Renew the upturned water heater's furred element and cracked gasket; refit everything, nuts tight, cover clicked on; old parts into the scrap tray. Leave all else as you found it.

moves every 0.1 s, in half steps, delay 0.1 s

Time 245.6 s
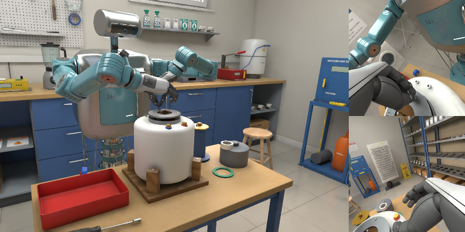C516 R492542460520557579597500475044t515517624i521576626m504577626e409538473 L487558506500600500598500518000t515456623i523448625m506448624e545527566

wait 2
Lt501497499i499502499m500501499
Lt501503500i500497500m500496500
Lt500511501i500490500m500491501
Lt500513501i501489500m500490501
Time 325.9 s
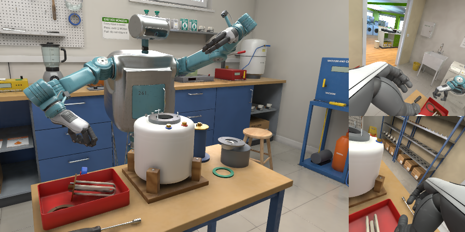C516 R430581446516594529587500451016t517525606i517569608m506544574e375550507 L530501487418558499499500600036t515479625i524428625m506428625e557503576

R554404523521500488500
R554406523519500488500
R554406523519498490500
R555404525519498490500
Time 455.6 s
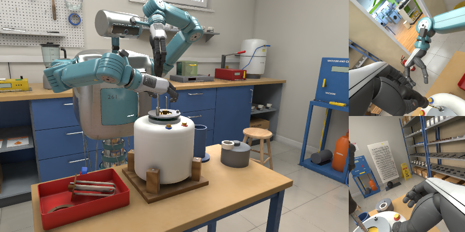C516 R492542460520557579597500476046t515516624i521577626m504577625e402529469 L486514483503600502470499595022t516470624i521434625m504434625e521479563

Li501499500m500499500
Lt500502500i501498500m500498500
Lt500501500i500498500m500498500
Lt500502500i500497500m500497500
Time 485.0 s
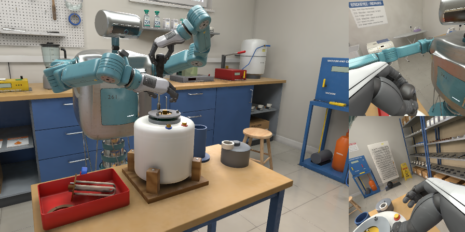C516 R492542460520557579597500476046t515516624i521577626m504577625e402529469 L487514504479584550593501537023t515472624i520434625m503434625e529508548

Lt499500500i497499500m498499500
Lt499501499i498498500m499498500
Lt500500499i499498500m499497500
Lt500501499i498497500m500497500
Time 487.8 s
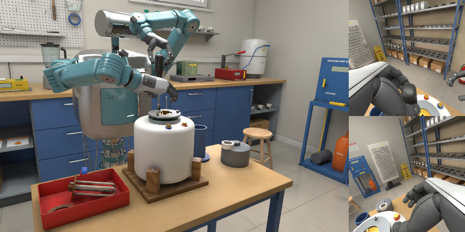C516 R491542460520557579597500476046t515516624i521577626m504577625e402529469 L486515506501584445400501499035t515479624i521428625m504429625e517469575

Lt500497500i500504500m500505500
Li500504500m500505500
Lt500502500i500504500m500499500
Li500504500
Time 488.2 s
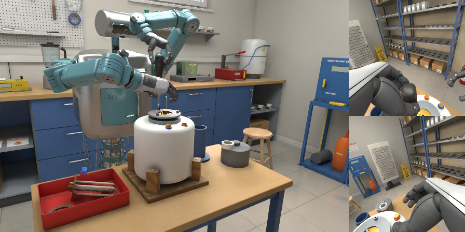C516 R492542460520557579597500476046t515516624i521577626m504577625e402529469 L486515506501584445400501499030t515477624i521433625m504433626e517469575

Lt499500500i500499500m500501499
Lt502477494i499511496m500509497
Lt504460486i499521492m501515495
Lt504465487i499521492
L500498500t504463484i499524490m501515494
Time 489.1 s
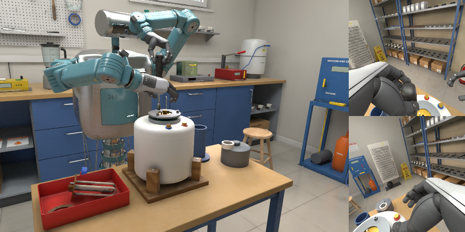C516 R492542460520557579597500476046t515516624i521577626m504577625e402529469 L486514506499584446400501502024t516474624i527438624m504433625e518469575

L508498499500558502500t507452473i491528485m501521490
L504500500500548500500t507455476i491524488m502521491
L502500500500526500500t506459480i496523489m503518492
L498500500t504464484i497520491m504515494
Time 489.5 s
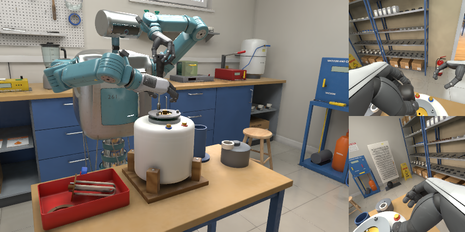C516 R492542460520557579597500475046t515516624i521577626m504577625e402529469 L487514506481584449407500536022t516474624i523439624m501434624e531477582

hold
Lt505459480i500522490m501516493
L500500500500504502500t505460481i498521491
L502500500500526502500t504464484i498518492m500515494e522520522
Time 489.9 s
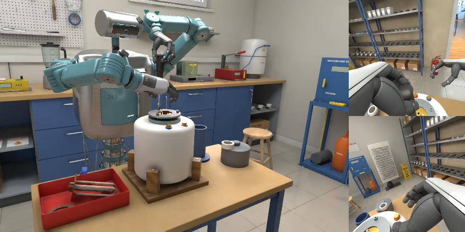C516 R492542460520557579597500476046t515516624i521577626m504577625e402529469 L487514506479584450408500540021t516473624i522440623m505434624e532478583

L504500498500548502500i500518493
L508500497500560502500t506460481i503521491m500516494
L506498497500564502500t505456477i500524489m500518493
L504496498500566502500t504454473i498522489m501521491
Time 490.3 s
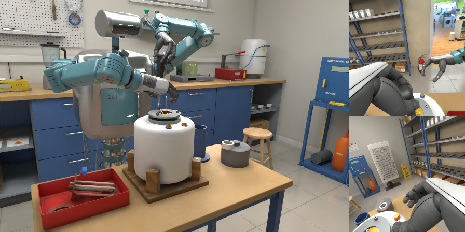C516 R492542460520557579597500476046t515516624i521577626m504577625e402529469 L487514505466584459423500564016t518471623i521444622m504434624e539485588

L504496496498562502500t503456473i497517490m502523490
L504498498498540502500t503454472i497519490m502528489
Li498520490
L502498502i499519489m500524490
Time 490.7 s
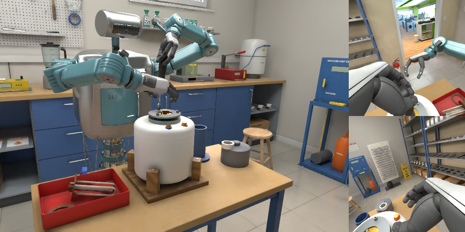C516 R492542460520557579597500475046t515516624i521577626m504577625e402529469 L487514505452584475454501589002t519461620i521452619m505435624e546496591

Lt505462474i499524486m499518492
Li499526485
L508502501502512500500t507463475
L510504499504536500500t507462473i498527483m502515492e510522499
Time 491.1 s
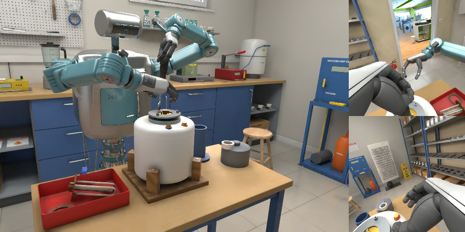C516 R491542460520557579597500475046t515516624i521577626m504577625e402529469 L486513505451584475456501590000t516456620i520450622m503448622e547496591

L512504499504556502500t507462473i498529482m503514493e513534489
L514504497504562502500t507462473e512536477
L516504494502564500500t507462473i497531481m501511494
L516504494502564500500i497532480m501511494
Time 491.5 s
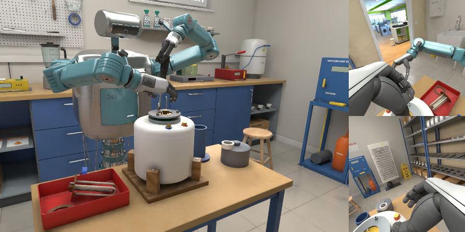C516 R491542460520557579597500475046t515516624i521577626m504577625e402529469 L485513505446584494489500599000t517454619i521448623m504454621e548502588

L516504496502550502500t507463473
L516504498502526502500t507462472i496534478m501512493
hold
Lm501513492
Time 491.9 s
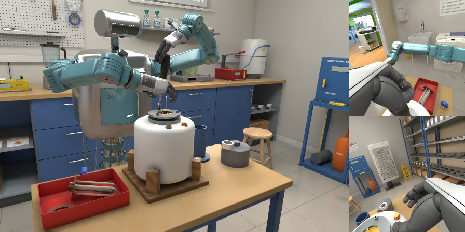C516 R491542460520557579597500475046t515516624i521577626m504577625e402529469 L485513505447584512523501597000t516452620i522448624m504454622e548506580

Lt507462471i496535478
Lt505470480i496527485m501510494
Lt501489495i498510496m500504498
Lt500501500i500499500m500499500
Li500499500m500499500
Lt500501499i500499499m500499499
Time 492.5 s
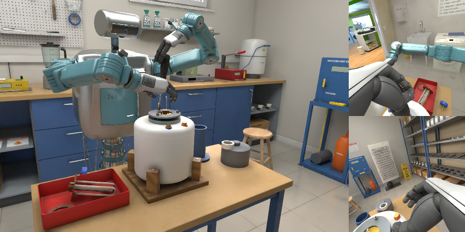C516 R491542460520557579597500476046t515516624i521577626m504577625e402529469 L485513505447584512523501597000t517454621i522446626m504451624e548506580

Lt500501499i500499499m500500498
Lt500505500i500495499m500495498
Lt499514502i500489500m500486499
Lt499521503i500484500m500480499
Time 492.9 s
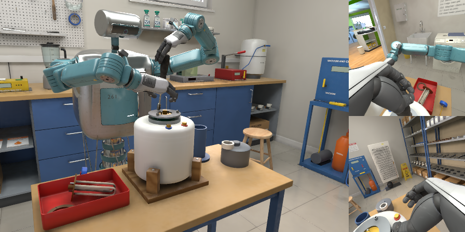C516 R491542460520557579597500476046t515516624i521577626m504577625e402529469 L486513505447584512524501597000t516457621i522443625m504444624e548507580

Lt498529503i499481501m501475500
Lt498532501i499482501m501473499
Lt499520500m500487501
Lt500506500m500498502
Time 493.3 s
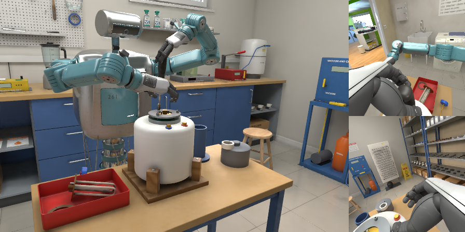C516 R492542460520557579597500476046t515516624i521577626m504577625e403529469 L487513505447584512523500597056t515489624i521421626m505415623e548507580

Lt500497500
Lt500495500m500504501
Lt500497500
hold
hold
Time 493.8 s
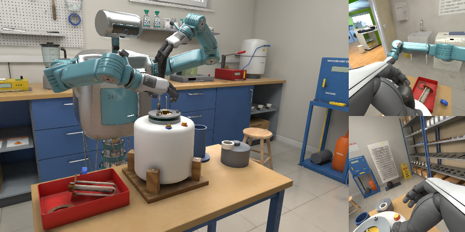C516 R492542460520557579597500476046t515516624i521577626m504577625e402529469 L487514505447584513523500597056t515489624i521418626m504418625e548507580

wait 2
L500500500493500469500
L502500498486500437500
L500498498485500423500
L502500498485500427500e465434493
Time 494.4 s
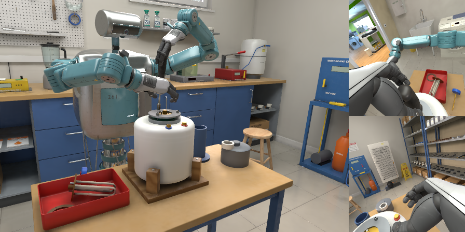C516 R492542460520557579597500476046t515516624i521577626m504577625e402529469 L488514504473596507523500597056t515489624i521418626m504418625e546501579

L502500500490500455500
L502500500496500482500t500497500i500502499m500503500
L502500500t500495500i500504499m500505500
Li500504500
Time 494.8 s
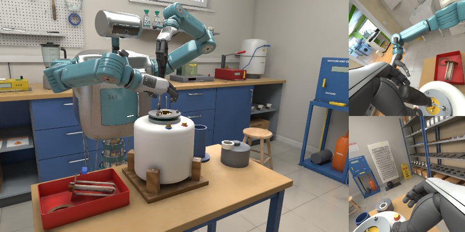C516 R492542460520557579597500476046t515516624i521577626m504577625e402529469 L490514504501600500523500597054t515488624i521419625m504419625e541492578

Lt500495500i500505500m500505500
Li500505500m500505500
Lt500496500i500505500m500505500
Lt500497500i500505500m500505500
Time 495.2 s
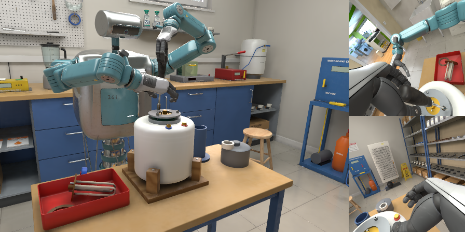C516 R492542460520557579597500476046t515516624i521577626m504577625e402529469 L490514504500600500523500597043t515483624i521425625m505425625e541492578

Lt500497500i500504500m500505500
Lt500497500i500505500m500505500
Lt500497500i500504500m500505500
Lt500496500i500504500m500505500
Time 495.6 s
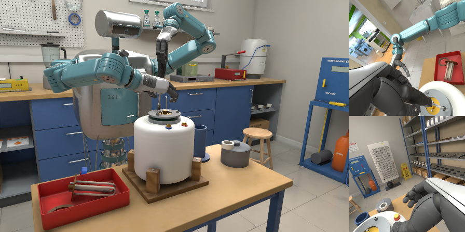C516 R492542460520557579597500476046t515516624i521577626m504577625e402529469 L490514504500600500523500597034t515479624i521430625m505431625e541492578

Li500504500m500505500
Lt500496500i500504500m500505500
Lt500501500i500499500m499505500
Li500499500m499505500
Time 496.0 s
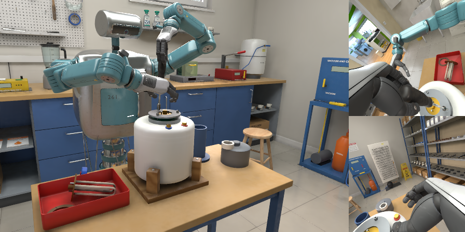C516 R492542460520557579597500476046t515516624i521577626m504577625e402529469 L490514504500600500523500597027t515477624i521433626m505437625e541492578

Lt500494499i500504499m500501499
Lt501482496i500513497m500504498
Lt502475493i499517495m501506497
hold
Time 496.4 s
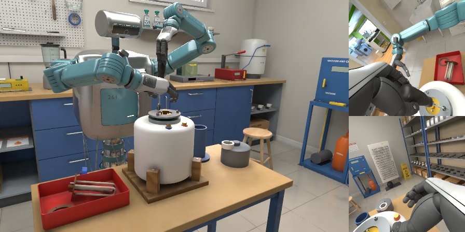C516 R492542460520557579597500476046t515516624i521577626m504577625e402529469 L490514504500600500523500597023t515475624i521434625m504440625e541492578

L496498502t502477493i499518494m500506497
L492498503
L488500503t503477493
L488500503t503476493i499519494
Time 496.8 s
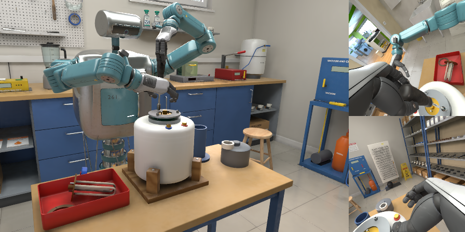C516 R492542460520557579597500476046t515516624i521577626m504577625e402529469 L489514504500600500523500597021t515473624i522434625m504441624e541492578

L488498503t503476492
L490498503t503475492i498520493
Lt503475491m501506498
L498500500t503474491i499521492
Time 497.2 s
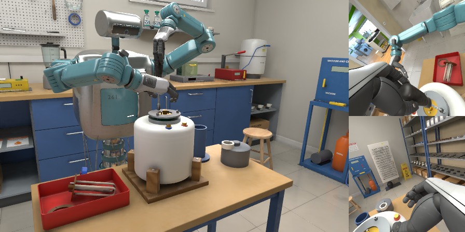C516 R492542460520557579597500476046t515516624i521577626m504577625e402529469 L487514505500600500523500597020t515473624i521434626m503442624e540491577

Li500522492
Lt503473490
Lt503472490i498522492
Lt501485496i498511497m500503499
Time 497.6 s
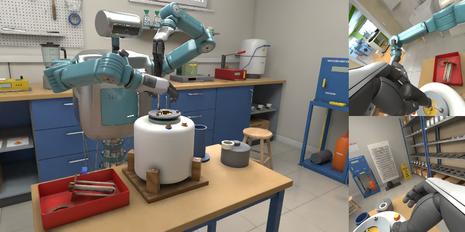C516 R492542460520557579597500476046t515516624i521577626m504577625e402529469 L486514505500600500523500597020t515473624i523434626m504442624e540491577

Lt500501500i499500500m499500500
Lt500501500i500499500m500499500
Lt500502500i500499500m500498500
Lt500501500i500498500m501497500
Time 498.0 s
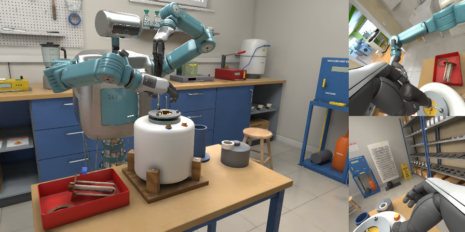C516 R492542460520557579597500476046t515516624i521577626m504577625e402529469 L486514505500600500523500597023t515475624i522432626m504441624e540491577

Lt500502500i500498500m500497500
Lt500505500i500495500m500490501
Lt500503500i499497500
Lt500501500i499499499m500492500
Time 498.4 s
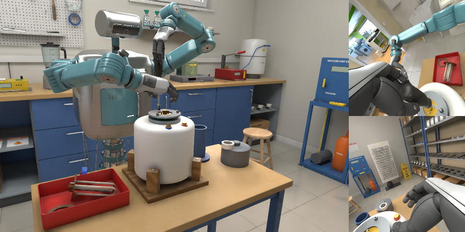C516 R492542460520557579597500476046t515516624i521577626m504577625e402529469 L486514505500600500523500597031t515478624i522429626m504435625e540491577

Lm500496500
L502500502500488518500
L508502501499466548500
L513506505499450570500
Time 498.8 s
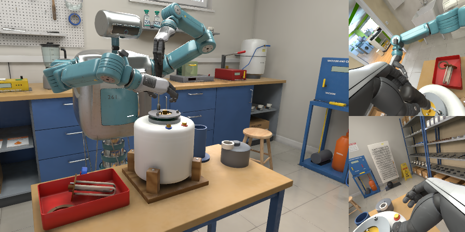C516 R492542460520557579597500476046t515516624i521577626m504577625e402529469 L486514505491600500516501599034t515478624i521429625m504429625e541492578

L513508507500446580500e538550563
L509506505500458564500t500495500i500504500m500504500
L504502502501478532500
Lm500504500
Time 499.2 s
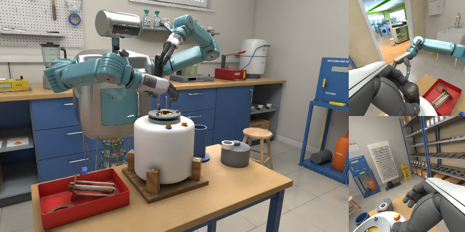C516 R492542460520557579597500476046t515516624i521577626m504577625e402529469 L487515506447584490482500598031t515477624i521430625m504430625e548502589

Lt500501500i500499500m500504500
Lm500504500
Lm500505500
Lt502478494i499513497m500505498
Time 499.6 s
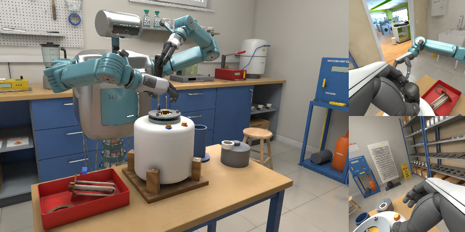C516 R492542460520557579597500476046t515516624i521577626m504577625e402529469 L487515505446584490481500598030t515477624i521430625m504434625e549502590

Lt505458483i499526491m501510495
Lt504461484i499523492
Li499523492m501512494
L500498500t505463484i499525491m500514494
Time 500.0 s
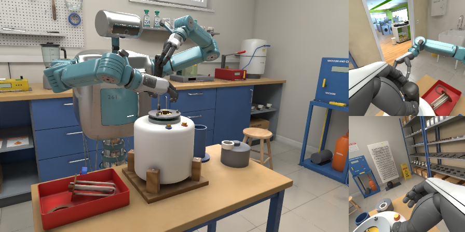C516 R492542460520557579597500476046t515516624i521577626m504577625e402529469 L487515505446584490482500598025t514473624i521432625m504433625e549502590

L500494500
L500492500500512500500
L500494498500532500500i498526490
L499498494500548500500t506462483i497527490m501515494
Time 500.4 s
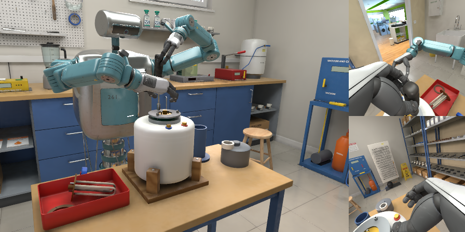C516 R492542460520557579597500476046t515516624i521577626m504577625e402529469 L487514506446584494488500599025t514473624i523432625m503434625e549502589

L499498492498558500500t507457478i497530487m501516493
L500496496498550502500t506452473i498533485m502517492
L498496500500526502500t506449470i498535483m502517492
L498496500
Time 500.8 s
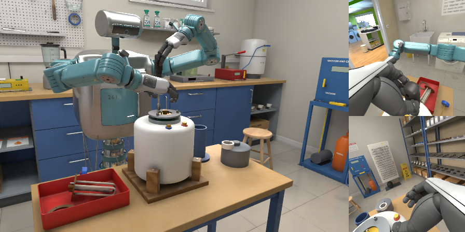C516 R492542460520557579597500476046t515516624i521577626m504577625e402529469 L487514505447584512522500598025t517473624i522432625m503435625e549507581

hold
Lt505450470
L498496500500506500500
L498496500500526500500
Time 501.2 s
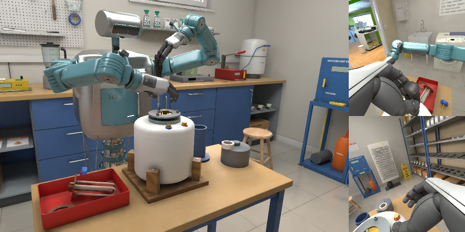C516 R492542460520557579597500476046t515516624i521577626m504577625e402529469 L487514505447584512523500597024t517473624i522432625m503435625e548508580

L498496496502546500500e485508453
L497496494502558502500
L496496496500556502500
L496496500500536502500
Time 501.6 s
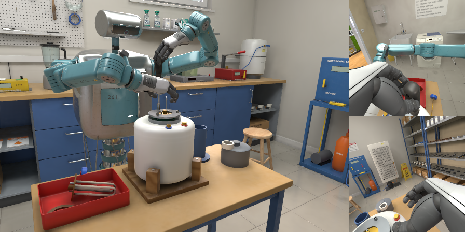C516 R492542460520557579597500476046t515516624i521577626m504577625e402529469 L487514505453584528552501586024t518473624i522432625m503435625e546509572

L498496502502516500500
Lt501449470
hold
L498496502502502500500
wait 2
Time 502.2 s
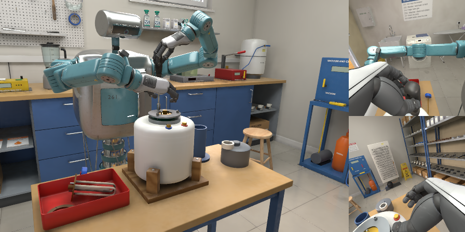C516 R492542460520557579597500476046t515516624i521577626m504577625e402529469 L487514504456584532560501580025t520474624i522432625m503436624e544510566

L496496500502534500500
L494496499502560500500
L492496501502550500500t499449469e460490442
Lt504452471i498539481m501516494
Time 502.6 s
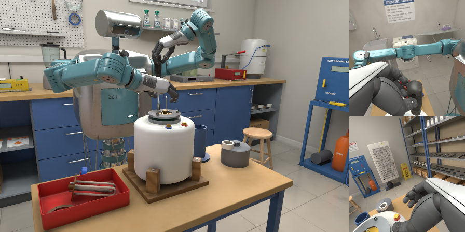C516 R492542460520557579597500476046t515516624i521577626m504577625e402529469 L486514504465584541578502563000t515450616i521444621m504446620e539511559

L503500506t507475484i498524488m500510497
Lt507476484
Lt501515509i500488504m500496505
L498502504502500498500t501512509m501498505
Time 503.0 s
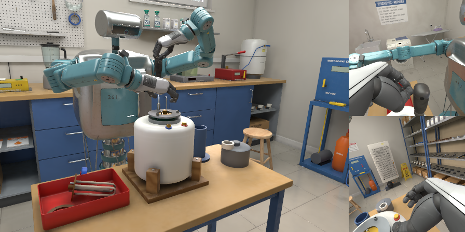C516 R492542460520557579597500476046t515516624i521577626m504577625e402529469 L487513504466584543580502560000t514447616i521446622m503448621e537509556

Lt501511508m501499504
Lt500506504m501503501
Lt502496498i500509498m500504498
Lt505475485i499524491m501512493
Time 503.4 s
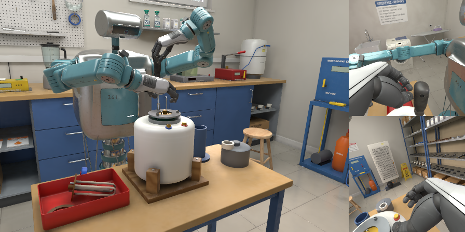C516 R492542460520557579597500476046t515516624i521577626m504577625e402529469 L486513504467584543580501559000t514452622i521434625m504446626e537509556

Lt509461470i498534483m501518489
Lt509461469i499530483m501518489
L498504502502518498500
L496502502500546498500t500511505i499498501m500498501
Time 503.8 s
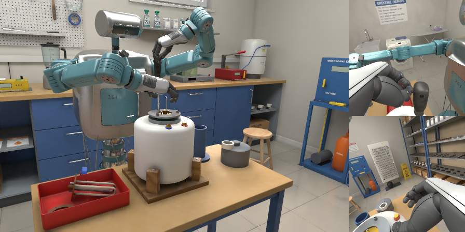C516 R492542460520557579597500476046t515516624i521577626m504577625e402529469 L487513504467584544581501558000t515444618i522442624m504450624e537509556

L494502501500546498500t501509504i499500501m500500501
L496504502502526498500t500509504i500500501m500499501
Lt500506502i500504499m500501500
hold
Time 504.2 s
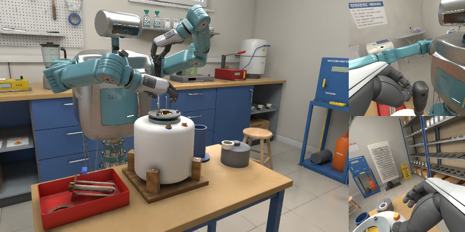C516 R492542460520557579597500476046t515516624i521577626m504577625e402529469 L486513504479584550593501536000t516448620i521439625m504450625e529508548

hold
L500500502500500500500
L500500502
hold
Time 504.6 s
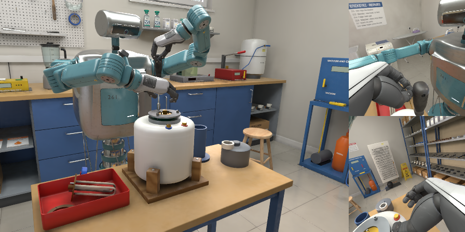C516 R492542460520557579597500476046t515516624i521577626m504577625e402529469 L486513504479584550593502536000t515449620i521440625m504451624e528508547

Lt500504502
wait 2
Lt500509503i500499500m500495501
Lt500523505i500489501m500484502
Lt500537505i500480501m500472502
Lt500538503i500480500m500471500
Lt502535500
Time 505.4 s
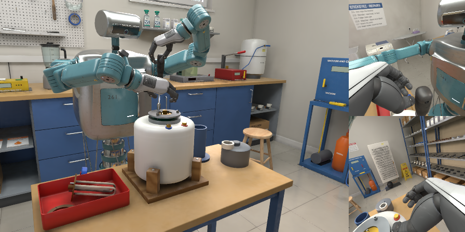C516 R492542460520557579597500476046t515516624i521577626m504577625e402529469 L486513504479584550593502535023t512467624i522427626m504431627e528508547

Lt504526498m500491499
Lt501507500
Lt500497501
Lt499493501
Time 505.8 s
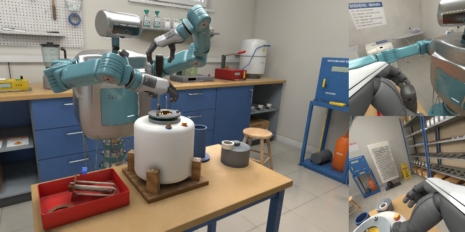C516 R492542460520557579597500476046t515516624i521577626m504577625e402529469 L486513505479584551593502536063t516496624i522418625m504418625e528508547

L500500500t499495500
hold
Lt500499500
hold
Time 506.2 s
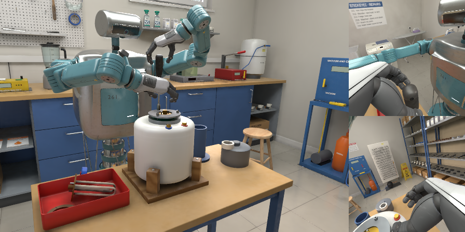C516 R492542460520557579597500476046t515516624i521577626m504577625e402529469 L486513504479584551593501536056t515489624i522418625m504418625e528508547

hold
hold
hold
hold
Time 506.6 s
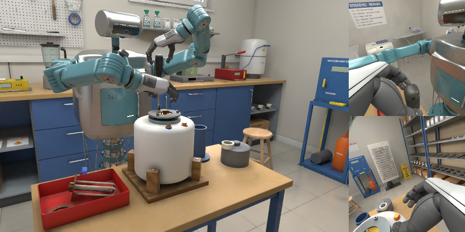C516 R492542460520557579597500476046t515516624i521577626m504577625e402529469 L486513504479584551593501536056t515489624i522418625m504418625e528508547

hold
hold
hold
hold
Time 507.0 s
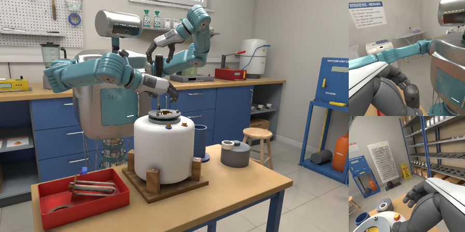C516 R492542460520557579597500476046t515516624i521577626m504577625e402529469 L486513504479584551593501536056t515489624i522418625m504418625e528508547

hold
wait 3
L499502506471500487500
L497504512441500473500
L498504516429500467500
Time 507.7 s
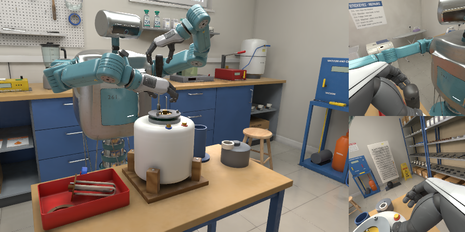C516 R492542460520557579597500476046t515516624i521577626m504577625e402529469 L486514504482588544593501536056t515489624i522418625m504418625e530508549

L495506515433500470500e547490568
L497504508456500482500
Lt500497500i500503500m500503500
Lt500495500i500505500m500505500
